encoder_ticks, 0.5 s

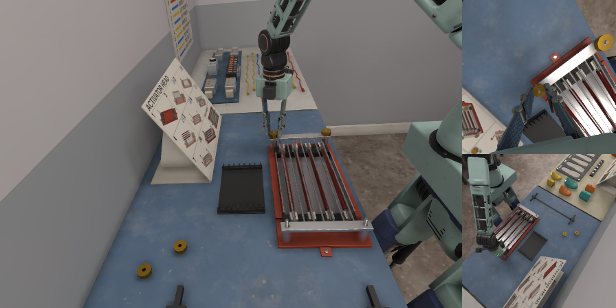R joints 32 43 -18 103 20 38 52, 377 -350 84, -1 1 -100, -92 40 1, 29. Torso joints 403. Base. Camera 451 459 564, 8 -82 -57, -100 -4 -8
2406,2532,1843,3218,2276,2485,2643,29,403,0,0,2048

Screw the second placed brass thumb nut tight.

2380,2536,1810,3219,2308,2488,2747,20,403,0,0,2048
